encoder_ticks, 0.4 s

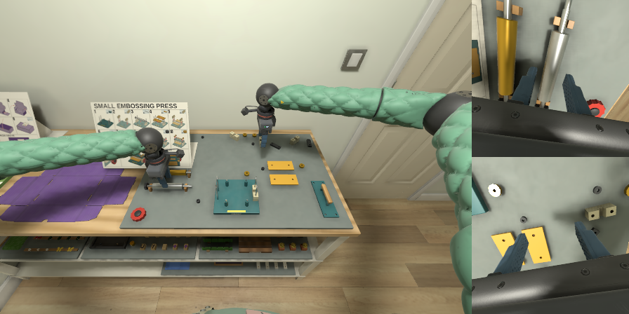R joints 87 37 -97 100 -94 82 -29, 787 -118 139, -1 0 -100, 100 3 -1, 72. L joints 77 63 -96 124 75 -79 -27, 604 285 73, 0 -1 -100, -100 0 0, 41. Torso joints 703. Base. Camera 145 2 665, 71 0 -71, 0 -100 0
3038,2474,949,3186,980,2982,1719,72,2926,2762,960,3464,2902,1149,1743,41,703,0,0,2048

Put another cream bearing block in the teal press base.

3007,2415,940,2999,977,2945,1586,72,2926,2762,960,3465,2902,1149,1744,41,704,0,0,2048
